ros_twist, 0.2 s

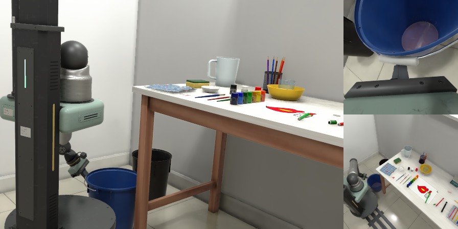R 416 193 208, 38 -48 -79, -92 -15 -35, 0. Base. Camera -1049 -941 974, 88 42 -21, 44 -89 8

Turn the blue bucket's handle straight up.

twist: {linear: {x: 0.000, y: -0.007, z: -0.007}, angular: {x: 0.00, y: 0.00, z: 0.00}}
gripper: {position: 0.000}
cmd_vel: {linear: {x: 0.000, y: 0.000}, angular: {z: 0.00}}
